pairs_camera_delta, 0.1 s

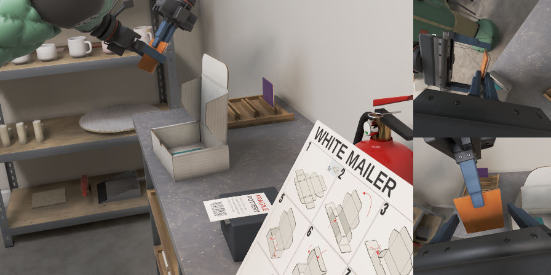R -149 -221 1432, 72 39 58, 51 27 -81, 110. L -129 -249 1436, -47 88 0, 72 38 58, 7. Base. Camera 1331, -7 -93 -36

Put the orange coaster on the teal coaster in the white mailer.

R: position x=+0 y=+0 z=+0 grip=-27 | L: position x=+0 y=+0 z=+0 rotation rx=-0.1 ry=+0.0 rz=+0.1 grip=-7 | base forward=+0 left=+0 turn_left=+0.0
